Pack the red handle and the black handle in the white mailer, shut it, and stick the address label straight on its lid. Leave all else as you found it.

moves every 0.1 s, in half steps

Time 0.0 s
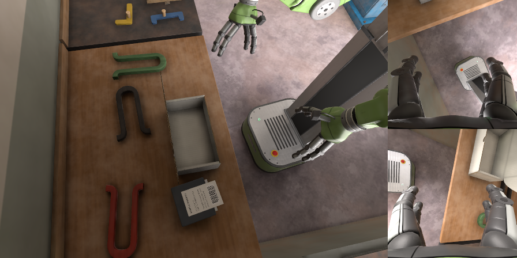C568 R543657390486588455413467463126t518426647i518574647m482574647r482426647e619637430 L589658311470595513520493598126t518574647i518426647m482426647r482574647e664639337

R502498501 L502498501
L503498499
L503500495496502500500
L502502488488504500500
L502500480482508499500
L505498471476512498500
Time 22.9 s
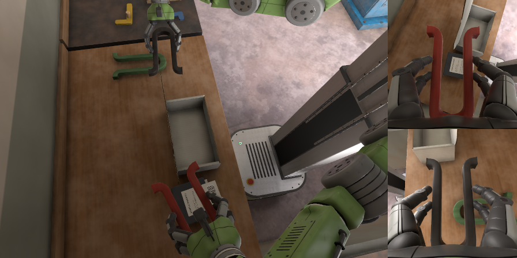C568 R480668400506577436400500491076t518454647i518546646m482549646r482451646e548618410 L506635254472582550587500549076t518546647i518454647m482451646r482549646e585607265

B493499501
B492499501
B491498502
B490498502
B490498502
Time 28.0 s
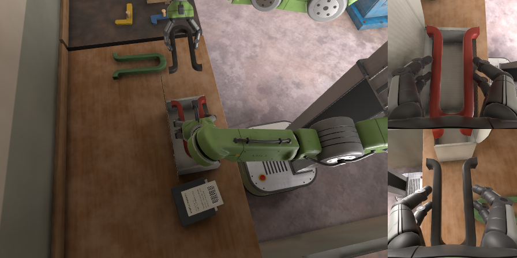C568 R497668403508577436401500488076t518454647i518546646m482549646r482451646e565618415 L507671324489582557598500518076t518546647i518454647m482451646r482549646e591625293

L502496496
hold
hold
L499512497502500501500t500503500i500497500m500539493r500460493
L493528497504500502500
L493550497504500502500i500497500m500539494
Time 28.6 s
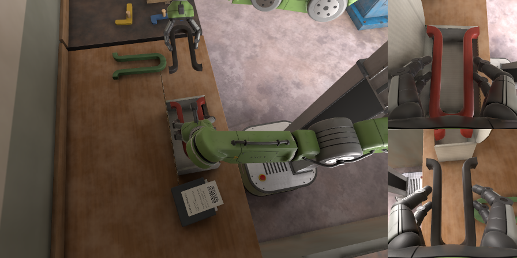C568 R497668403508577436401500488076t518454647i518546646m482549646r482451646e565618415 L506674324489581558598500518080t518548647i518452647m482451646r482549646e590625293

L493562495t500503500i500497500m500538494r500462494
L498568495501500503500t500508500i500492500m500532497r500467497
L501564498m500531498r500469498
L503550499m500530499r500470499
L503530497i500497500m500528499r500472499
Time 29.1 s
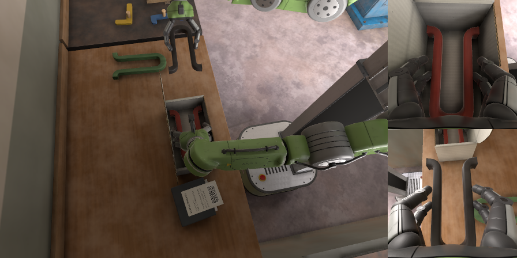C568 R497668403508577436401500488076t518454647i518546646m482549646r482451646e565618415 L504691324489580559598501518096t518556647i518445647m482451647r482549647e588630292

L503512497m500527499r500473499
Lm500526499r500474499
Lm500524499r500476499
Li500498500m500523499r500477499
Li500498499m500521499r500479499
Lm500520499r500480499
Lm500519499r500481499
Lm500517499r500483499
Lm500516500r500484500
Li500497500m500514500r500486500
Lm500513500r500487500
Lm500512500r500488500
Lm500511500r500490500
Lm500509499r500491500
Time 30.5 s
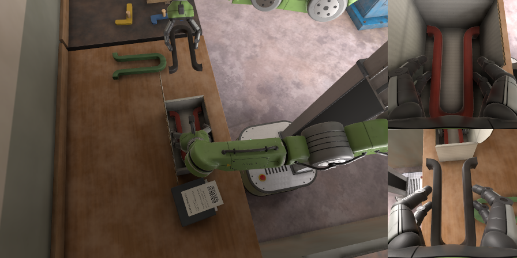C568 R497668403508577436401500488076t518454647i518546646m482549646r482451646e564618415 L504692324488580559598501518097t518557647i518443647m482450648r482550648e588630292

Lm500508499r500493500
L503502499i500497499m500507499r500494500
Lm500506500r500495500
Lm500505500r500496500
Lm500503500r500498500
Lr500499500
Lm500502501r500500499
Lm500501501r500501500
Li500498500m500500501r500502500
Lm500499500r500503500
Lm500498500r500504500
Lr500504500
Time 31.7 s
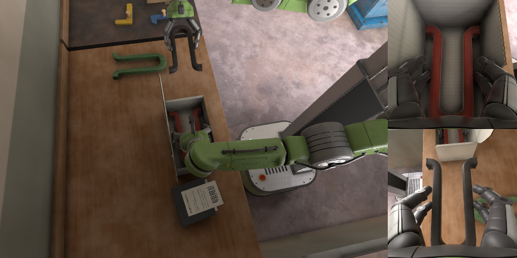C568 R497668403508577436401500488076t518454647i518546646m482549646r482451646e564618415 L504693324488580559598501518098t518557647i518442647m482446647r482554647e588630292

Li500499500m500497500
Lt500498500m500499500r500501500
Lt500497500i500502500m500501500r500499500
Lt500493500i500508501m500507500r500493500
R506496481 L503492497t500490500i500514501m500513500r500487500
R510494456 L503484497t500502500i500501500m500498500r500502500
R515494426502498501500 L503460499t500505500i500496499m500496499r500504499
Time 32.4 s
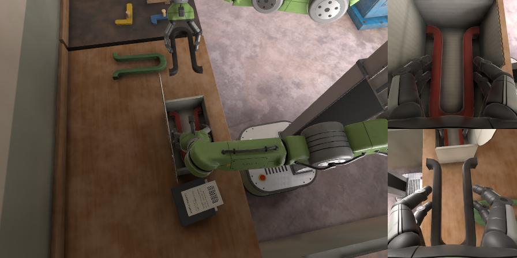C568 R497668399508577436401500488076t518454647i518546646m482549646r482451646e566619413 L504691324488580559598501518081t518549647i518452648m482449647r482551647e588630292

R517492400502496501500 L504434500m500495499r500505499
R520494387502496501500e520522448 L509416495m500498499r500502499
R521494385500496500500e519522450 L514406488501498498500t500497500i500501500m500501500r500499500e506478496
R520496389500496500500e516524452 L523410471501494498500t500491500i500507500m500507500r500493500
R518498388e513520455 L535420450503490499500t500487500i500512500m500513500r500487500e510494491
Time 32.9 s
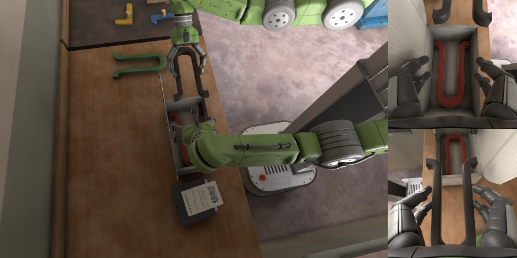C568 R502667371509578438401500485076t518454647i518546646m482549646r482451646e572625400 L507670321487580558598501521087t518551647i518448647m482447647r482553646e592625292

R519500386500498500500 L539426430503486497500i500512500m500512500r500488500
R519500386 L537432418503484497500i500512500m500512500r500488500
R518500388497498501500 L529438408503484497500t500498500i500512500m500512500r500488500
R518504388497496501500 L518444403503484497500t500497500i500512500m500512500r500488500
R513508388 L503454397503484499500t500493500i500512500m500512500r500488500
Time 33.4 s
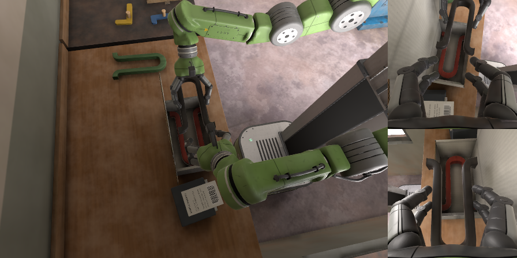C568 R506668341511578438402500483077t518454647i518546646m482549646r482451646e575628388 L514653299479579558594499535058t518540647i518466647m482466647r482534647e599621284

R508510390498498499500 L491464394503482499500t500488500i500512500m500512500r500488500
R505510413 L478478395503480499500t500488500i500505500m500506500r500495500
R500506444497500501500 L468492397500480500500t500488500i500505500m500505500r500495500
R498504473 L460514405499480502500t500496499i500507499m500506499r500494499
L453534417500480504500t500499500i500501500m500501500r500499500
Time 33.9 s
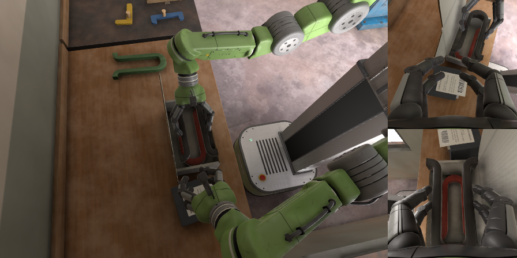C568 R507671320512577438402500481077t518454647i518546646m482549646r482451646e574628380 L507649271469578555586498550030t518524647i518478647m482478646r482522646e593615272

L457544438500482504500t500498499i500502499m500502499r500498499
R503496503 L466544462498484504500t500489497i500512496m500512496r500488496
L482530481t500497500i500500501m500501500r500500501
L493514495t500498500i500504500m500504500r500496500
Lt500503502i500494502m500494502r500506502
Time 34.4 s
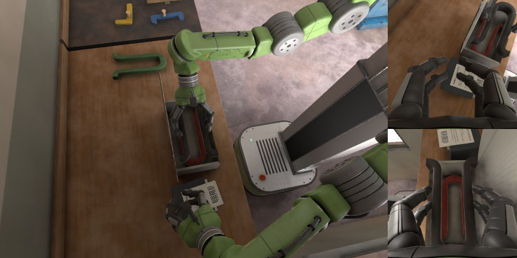C568 R507671320512577437402500482077t518454647i518546646m482549646r482451646e574628380 L499658261463577552581499559019t518519645i518484646m482484645r482517645e589617267

hold
L503498503m500496501
hold
L503498503500498500500
L502498505
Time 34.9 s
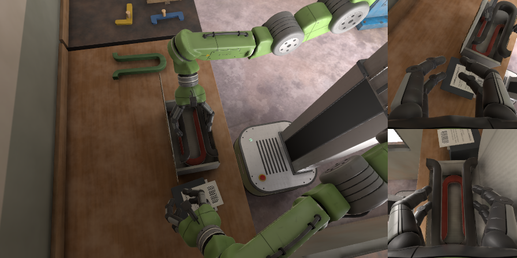C568 R507671320512577437402500482077t518454647i518546646m482549646r482451646e574628380 L499658261462577552580500559025t518521647i518480647m482479646r482521646e589617267

hold
L502498505
hold
hold
R497512501t500497500i500503500m500460493r500540493
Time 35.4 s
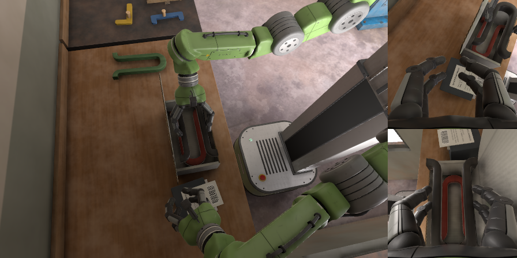C568 R507671320512577437402500482077t518454647i518546646m482549646r482451646e574628380 L499658262462577552580500560025t518521647i518480647m482479646r482521646e590617268

R494530499t500496500i500504500m500461494r500539494
R494550499t500491500i500509500m500467497r500533497
R496562500502500501500t500492500i500509500m500469498r500531498
R500554500m500470498r500530498
R502536501m500471498r500529498 L504498502
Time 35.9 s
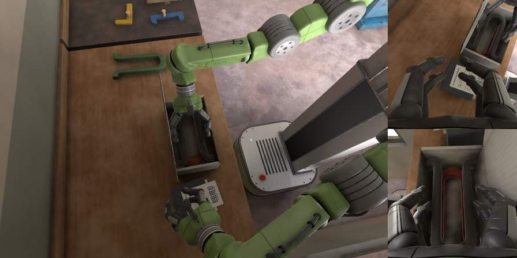C568 R505684320513577438402501481095t518444647i518555647m482550647r482451647e572630380 L498658262462577552580500560025t518521647i518480647m482479646r482521646e590617268

R501516503m500473499r500527499
R503506503i500502500m500474499r500526499
Ri500502500m500475499r500524499
Rm500477499r500523499
R502498501m500478499r500521499
Rm500480499r500520499
Rm500481499r500519499
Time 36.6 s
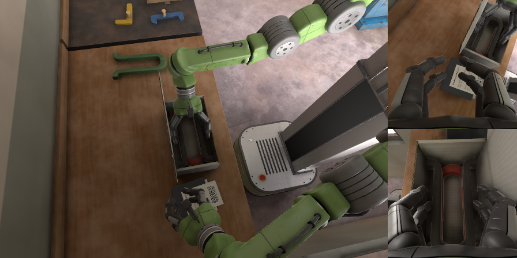C568 R505686320512577438402500481097t518443647i518556646m482550648r482450648e572631380 L499658262462577552580500560025t518521647i518480647m482479646r482521646e590617268

Rm500482499r500517499
Rm500484499r500516499
Rm500485500r500514500
Rm500487500r500513500
Ri500500499m500488500r500512500
Rm500489500r500511500
Rm500491500r500509500
Ri500501500m500492499r500508499
Rm500493500r500507500
Ri500501501m500494500r500506500
Rm500496500r500505500
Rm500497500r500503500
Ri500499500m500498500r500502500
Rm500499500r500501500
Rm500501500r500500499
Rr500499500
Rm500502500r500498500
Rm500503500r500498500
Rm500504500r500496500
hold
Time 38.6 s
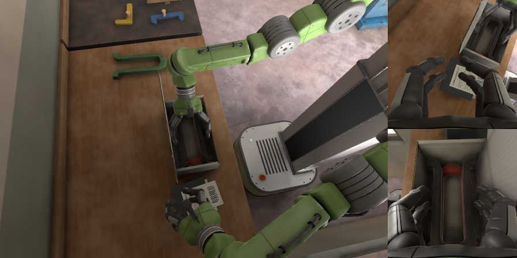C568 R505686320512577438402500481097t518443647i518557647m482555647r482446647e572631380 L499658262462577552580500560025t518521647i518480647m482479646r482521646e590617268

Rr500496500
Rt500503500r500500499
Rt500507500i500494500m500494500r500506500
R504496502t500510500i500488500m500488500r500512500
R501488503t500499500i500499500m500500499r500498500
R501474503
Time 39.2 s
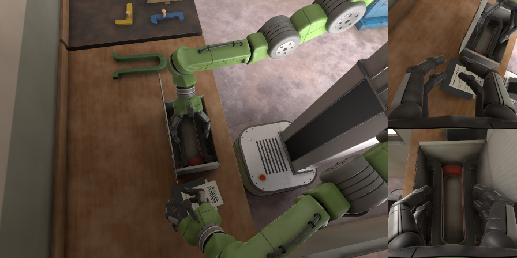C568 R505685320512578438402500481086t518449647i518551647m482553647r482448647e572631380 L499658262462577552580500560025t518521647i518480647m482479646r482521646e590617268

R503450503r500495500
R506432507t500503500i500494500m500495500r500499500e503490503
R510416522500504500500t500510500i500489500m500489500r500499500e507492509
R513412540500506500500t500513500i500489500m500487500r500499500e514488517 Le496498498
R515416561498508499500i500489500m500488500
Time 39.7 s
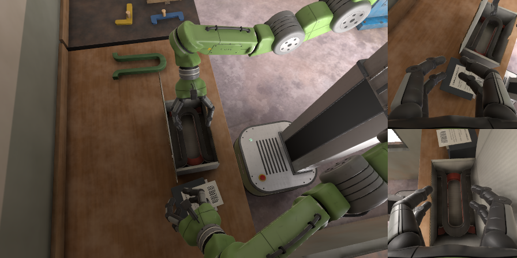C568 R507665326509578438401499485070t518457647i518543647m482543646r482445647e575629382 L499658261462577552580500560025t518521647i518480647m482479646r482521646e590617268

R511424575498510499500i500488500m500488500
R502434586499512497500t500503500i500488500m500488500
R491442592499512497500t500504500i500488500m500488500r500499500
R480454598499514497500t500509500i500487500m500488500
R469468598501514498500t500512500i500494500m500490500
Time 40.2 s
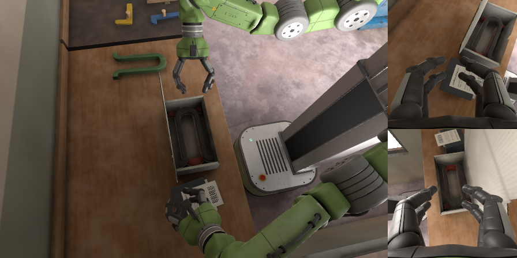C568 R504650349501577436400500497043t518466647i518525647m482526646r482444647e578624391 L499658262462577552580500560025t518521647i518480647m482479646r482521646e589617268

R458480597501516498500t500512500i500494500m500495500
R451490594500516500500t500506500i500497499r500501500
R442504590500518500500t500507498i500484495m500487496r500516500
R435518581500520500500t500503500i500498500m500499500r500502500
R428532567500522500500t500504500i500502501m500501501r500505499
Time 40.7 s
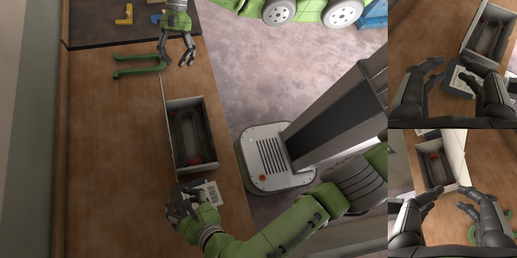C568 R488651372492576436401501513023t518477646i518516645m482517645r482451647e570619400 L499658262462577552580500560025t518521647i518480647m482479646r482521646e590617268

R429540548501524503500r500505499
R445538522501522503500r500511500e475512509
R463528504501516503500r500512500e485516500 Le496502498
R485514496r500512500
R497502497501504503500r500512500
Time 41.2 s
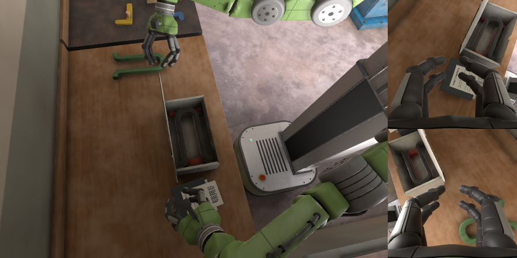C568 R477658376484576437403501526025t518479646i518521647m482521647r482465647e563620403 L499658262462577551580500560025t518521647i518480647m482479646r482521646e590618268

Rr500512500
Rr500512500
Rt500509498i500487496m500487496r500511497
Rt500500501i500501500m500501500r500501500
R503500499t500498501i500503501m500503501r500501501
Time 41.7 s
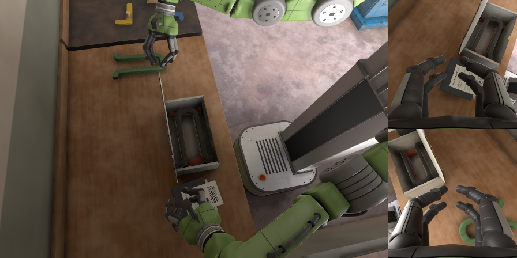C568 R477659376483576438404500527018t518482646i518516645m482516646r482478646e564621403 L499658262462577552580500560025t518521647i518480647m482479646r482521646e590618268

Rt500495501
hold
R503498499m500501500r500501500
hold
R503498499
R504498491 L500500511
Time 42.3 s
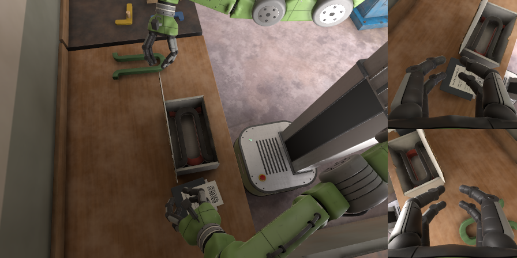C568 R477659376483576438404500527026t518479647i518521647m482521647r482479647e564621403 L499658262462577552580500560025t518521647i518480647m482479646r482521646e590618268

R508496477t500502500i500498500m500498500r500503500 L497500523t500498500i500502500m500501500r500499500
R511496464t500505500i500494500m500494500r500506500 L494500534499500502500t500494500i500505500m500504500r500496500
R513496455t500505500 L494498545i500505500
R510498456t500505500i500494500m500494500r500506500 L495498541t500494500i500505500m500504500r500496500
R508500466t500505500i500494500m500494500r500506500 L497498532t500494500i500505500m500504500r500496500
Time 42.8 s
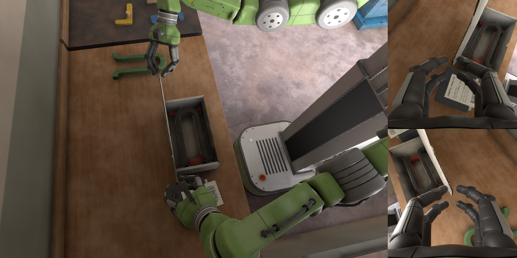C568 R479658366483576438404500527014t518485647i518515647m482515647r482485647e566622399 L497658271461577551580501560013t518514647i518485647m482483646r482517646e590620272

R507498479t500505500i500494500m500494500r500506500 L498498519t500495500i500505500m500504500r500496500
R505498493500500500500t500505500i500494500m500494500r500506500 Lt500494500i500505500m500504500r500496500
R504498500500504500500t500505500i500494500m500494500r500506500 L506498502500496500500t500494500i500505500m500505500r500495500
R509498499500510500500t500505500i500494500m500494500r500506500 L507498503500490500500t500500499i500505500m500505500r500495500
R516498498500520500500t500503499i500495498m500495498r500505498 L515498506500480500500t500501499i500501499m500505500r500495500
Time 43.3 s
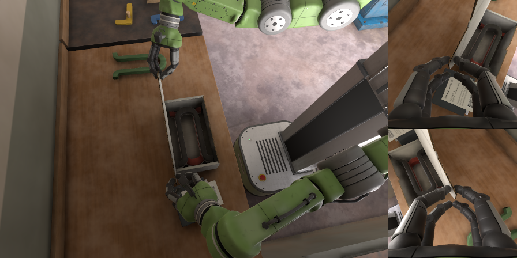C568 R480658364480577439405500532002t518491647i518509648m482507647r482493648e568624397 L497658273459577549577500564003t518509647i518490648m482490646r482510646e592621274

R522498499500530500500t500512493i500481489m500483490r500518490 L520498509500470500500m500505500r500495500
R528498497500536500500t500520488i500468480m500471481r500529481 L526498511500464500500i500500499m500505500r500495500
R528496495503538499500t500524485i500464475m500467477r500533476 L525498513500462500500t500498499i500505498m500503498r500497498
R528496495503538499500i500465476m500468478 L523498517500462500500t500489495i500518492m500514492r500486492
R527498492501538498500t501522487 L523498518499464497500t500483492i500528486m500523486r500477486
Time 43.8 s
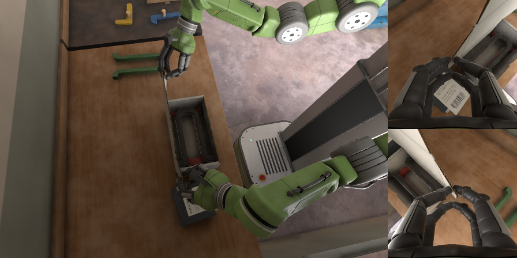C568 R486658363463578449419500558000t517494645i518507647m482505645r482496645e583631394 L502658276446577534555500584002t518508646i518490647m482494646r482506646e605628282

R529500488501538498500r500532478 L523500523499464497500t500479488i500534479m500529481r500471481
R529500484501538498500 L523500527501462498500t500478487i500536477m500531479r500469479
R533500479501538498500 L523500532502462496500
R534498476500536496500 L524498536502464496500t501480488
R537500470498532495500 L524500541503468497500i500534477
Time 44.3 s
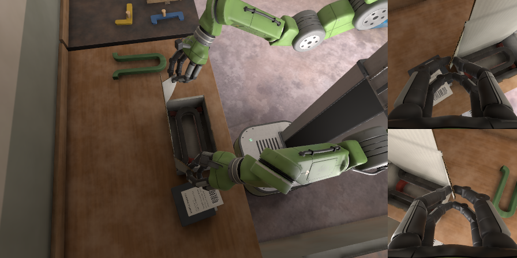C568 R493658360450579465444501583000t518494645i518507646m482505645r482496645e596635391 L507658282440579515523499597000t518506645i518492646m482495645r482505645e617632291

R538504466496528494500 L522504544504472495500
R538508466495522491500 L522510544507478494500
R539514471493516491500 L524514541509484493500
R538524482493510491500 L529524530511490494500i500532479
R538532492491504490500 L533532519511496494500
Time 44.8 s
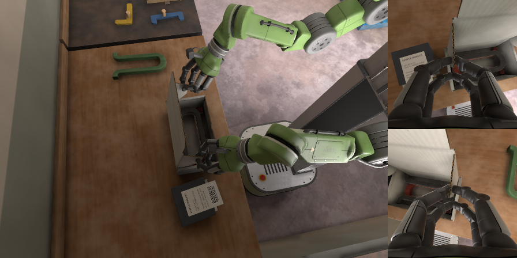C568 R503661353449581471462509592000t520493645i518505645m482505645r482496645e605636389 L515662292442581509503491600000t520506645i518494645m482495645r482505645e624632295

R537540501491500490500i500468479 L535540511511500494500
R533546503493498491500t499520489i500472483m500472482r500528482 L530546506510502491500t498478487i500531481
R524544504495496491500t500509496i500487494m500487494r500513494 L522542505508502492500
R514534502497496492500t501500500i500500501m500500501r500500501 L514534502507502494500t499479488i501529483m500529481r500471481
R506522501t500499500i500501500m500501500r500499500 L508522501t500479487
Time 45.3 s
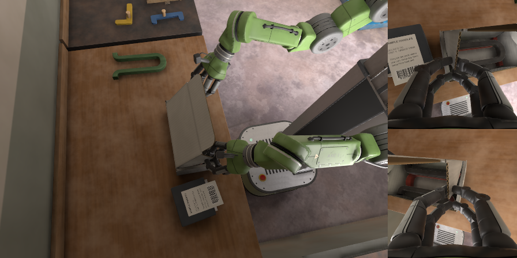C568 R510670354454582466462517591000t520491646i518506646m482507647r482494647e611638391 L521670293445582515503484599000t519507645i518494644m482495645r482505645e630634295

Rt500499499i500502500m500501499r500499499 Lt500477486i501530481m500531479r500469479
R504502502500500496500t500498499i500502499m500502499r500499499
R510492502503498493500t500496500i500504500m500504500r500496500 Li501530482
R522476505506496487500t499490500i500511500m500511500r500489500e488494497 Le496498500
R532462512507496483500t499492501i500511501m500511501r500489501
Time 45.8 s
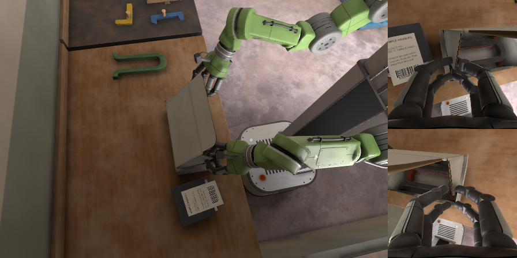C568 R513667355460586467462517591016t519484646i518515646m482514646r482487646e610637391 L521670293445582515503483599000t519507645i518494644m482495645r482505645e630634295

R525456533506496485500
R509456554506494492500t499498501i500503501r500495501
R495452557504486500500r500498500
R487450545506476507500i500499500
R486446529508470512500
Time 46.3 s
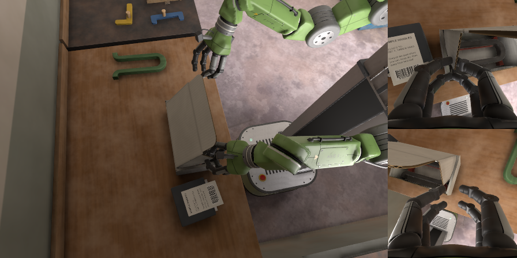C568 R514655366466588467450513586024t518480647i518521647m482519647r482481647e606632392 L521670293445582515503483599000t519507645i518494644m482495645r482505645e630634295

R488446519507468514500
R490448509506466516500
R490452502504466515500 Li501529483
R493456495504466515500
R496458489504466517500
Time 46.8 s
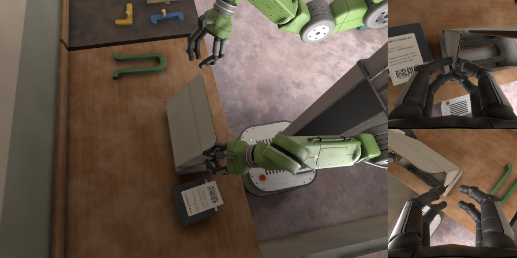C568 R511643367465585461427501569024t518480647i518520647m482519647r482481647e600628393 L521670293445582515503483599000t519507645i518494644m482495645r482505645e630634295

R499460482504466517500
R501464477504466517500
R503468468501466518500
R505472463501466518500
R506476457501468518500
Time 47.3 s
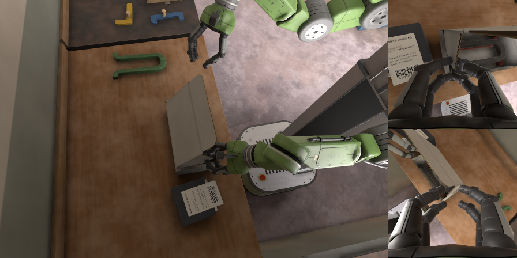C568 R512633359465580451409484539024t518480647i518520647m482519647r482481647e597626392 L521670293445582515503483599000t519507645i518494644m482495645r482505645e630634295

R507480453501468518500
R512484446499468517500 Lt499476485i501529483
R515486441498468519500 Li501528484
R517488435498468521500 Li501528484
R518492434499468522500 Li501528484
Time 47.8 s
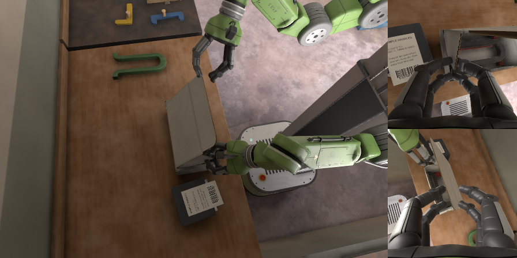C568 R515629343467574441406468512024t518480647i518520647m482519647r482481647e597628390 L521670293445582515503483599000t518507645i518494644m482495645r482505645e630634295

R519498430499468523500 Li501528484
R521500426497470523500 Li501528484
R523504427496472524500
R525504432496474524500
R522506444495478522500
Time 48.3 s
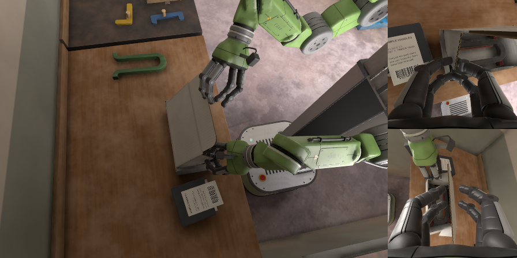C568 R520630323468566432415448489024t518480647i518520647m482519647r482481647e599633386 L521670293445582515503483599000t518507645i518494644m482495645r482505645e630634295

R517504460495484517500
R509502478498490510500
R505500493
R502500501
hold
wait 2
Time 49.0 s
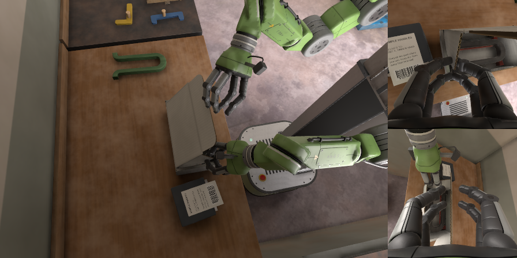C568 R522631319469563429419443485024t518480647i518520647m482519647r482481647e600635386 L521670293445582515503483599000t518507645i518494644m482495645r482505645e630634295

hold
R501500503
Lt500476484i501528485
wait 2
R496508500t500505500i500495500m500495500r500505500
R490518498t500506500
R482528497500502500500t500506500i500495500m500495500r500505500
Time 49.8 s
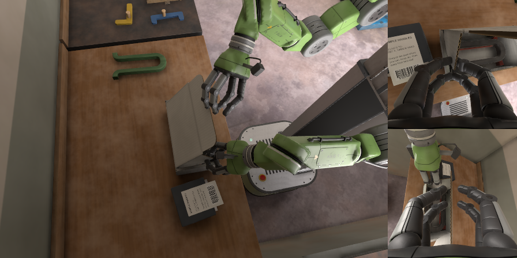C568 R521633319469563429419443485017t518484647i518517647m482516647r482484647e600636386 L521670293445582515503483599000t518506645i518494645m482495645r482505645e630634295

R478534495t500506500i500495500m500495500r500505500
R485528496499502502500t500506500i500495500m500495500r500505500
R492516499t500506500i500495500m500495500r500505500
Rt500506500i500494500m500494500r500506500
Ri500494500m500494500r500500499 Lt500481489i501522490m500524486r500476486
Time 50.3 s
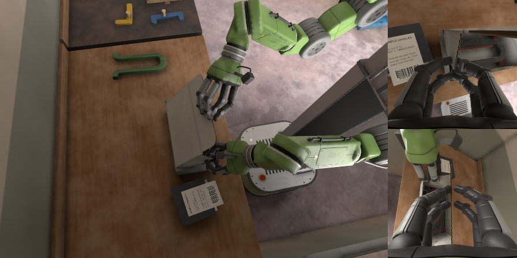C568 R517639318468563429420442486001t518493647i518510647m482509647r482490647e600638386 L521670293445582515503483599000t518506645i518494645m482495645r482505645e630634295

Ri500494500m500495500 Lt500493497i500508497m500509496r500491496
Rt500504498i500495498m500495498r500507498 Lt500501500i500500501m500499500r500501500
Rt500512493i500484491m500485491r500519492 Lt500501500i500499500r500501500
Rt500521487i500472482m500473482r500531483 Lt500501500i500498500m500499500r500501500
Rt500524484i500466476m500467476r500536476 Lt500502499i500498499m500498499r500501499
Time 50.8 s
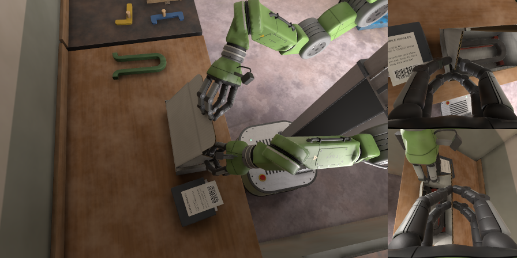C568 R517639318468563429420442486000t518496646i518507646m482506646r482492646e600638386 L521671293445582516503483599001t519509646i518492645m482493645r482507646e630634295

Ri500467477m500467477r500534477 Lt500503499i500497499m500497499r500503499
Li500497500
Lt500501500m500497500r500504500
Lt500502501i500497501m500496501r500504501
Lm500496502r500504502
